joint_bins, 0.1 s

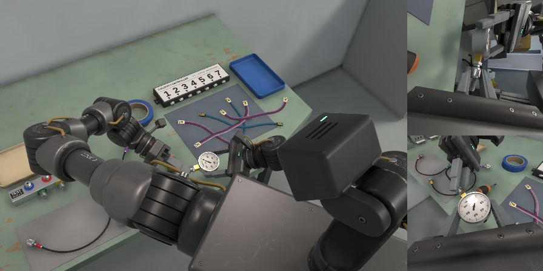R joints 72 -18 -117 57 -9 17 -115, 437 317 99, -17 82 -54, 94 30 15, 62. L joints 24 68 -46 84 -61 48 -104, 385 373 93, 2 -92 -40, -36 -38 85, 19. Torso joints 798. Camera -242 99 1124, 58 21 -78, 41 -91 6

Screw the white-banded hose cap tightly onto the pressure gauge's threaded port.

128 128 128 129 128 127 128 120 110 143 137 161 157 90 129 0 128
